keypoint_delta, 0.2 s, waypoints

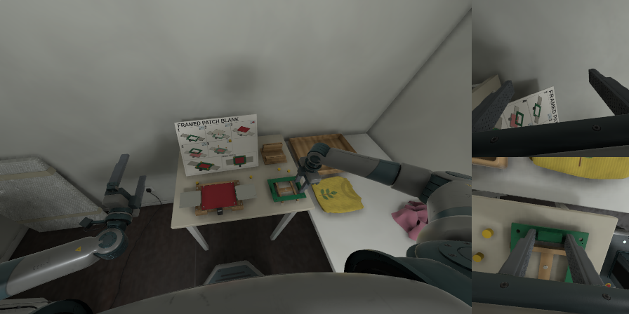R 332 747 415, 1 100 0, 13 0 -99, 50. L -388 506 352, -15 0 99, 0 -100 0, 128. Base. Head -8 51. Camera 857, 0 78 63, 100 0 0

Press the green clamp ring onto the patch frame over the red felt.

R500501500507499451493499550 L500500500 B500500500
